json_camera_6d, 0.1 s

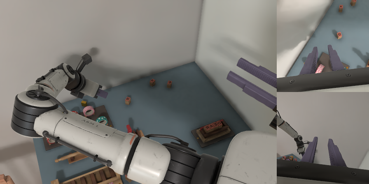R 225 -48 689, -77 -54 34, 63 -71 31, 32. L -145 3 1160, 33 20 92, 85 36 -38, 32. Camera 938, -4 -68 -73
{"right": {"position": [0.225, -0.048, 0.689], "rotation": [-0.078, -0.456, -0.887, 0.633, -0.710, 0.309], "gripper": 0.032}, "left": {"position": [-0.145, 0.003, 1.160], "rotation": [0.409, -0.911, 0.052, 0.850, 0.360, -0.385], "gripper": 0.032}}

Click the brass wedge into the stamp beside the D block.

{"right": {"position": [0.225, -0.048, 0.689], "rotation": [-0.078, -0.456, -0.887, 0.633, -0.710, 0.309], "gripper": 0.033}, "left": {"position": [-0.196, -0.001, 1.180], "rotation": [0.357, -0.931, 0.073, 0.889, 0.315, -0.333], "gripper": 0.032}}
